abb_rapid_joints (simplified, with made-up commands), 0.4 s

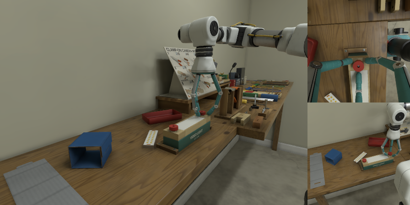R joints 109 35 -95 120 -79 87 115, 379 -46 72, 0 0 -100, -85 53 0, 36, tips 0 -24 200, 21 12 199, -21 12 199. Torso joints 290. Camera 90 526 256, 67 -71 -22, -73 -68 -3
MoveAbsJ [109.0,35.5,-95.1,119.6,-78.7,87.3,115.4], v10, fine, tool0;
g_MoveTo 35.7;
Set_thumb [0.0,-24.2,199.5];
Set_index [20.9,11.9,199.3];
Set_middle [-21.3,12.4,199.1];
Set_torso [290.1];

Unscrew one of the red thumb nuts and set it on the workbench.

MoveAbsJ [111.9,35.6,-98.2,119.8,-77.3,84.9,153.9], v40, fine, tool0;
g_MoveTo 21.3;
Set_thumb [0.0,-16.8,199.6];
Set_index [15.2,9.0,199.3];
Set_middle [-15.3,8.9,199.1];
